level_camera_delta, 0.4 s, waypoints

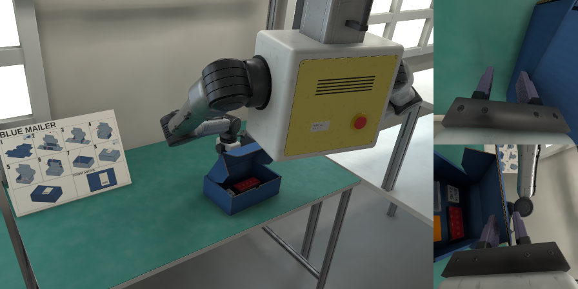R 250 699 1280, -97 17 15, -14 -97 19, 28. L 101 855 1377, 4 100 -5, 62 -7 -78, 45. Base. Camera 1733, 3 49 87, 100 -7 0

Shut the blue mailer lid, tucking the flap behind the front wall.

R540490495493503492507 L500499501500500500500 B500500500
